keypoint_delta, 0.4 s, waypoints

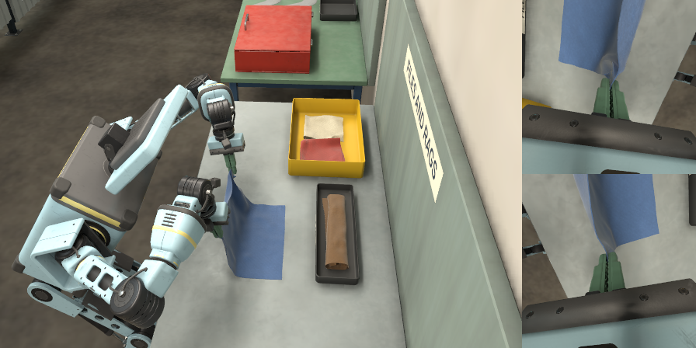R -151 1094 1011, 20 96 18, 98 -18 -13, 2. L -122 1104 1300, 15 96 -23, -99 16 5, 2. Base. Camera 1276, -2 65 76, 100 3 0

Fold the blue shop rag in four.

R501500499504500500495501501 L500500500505499499496500500
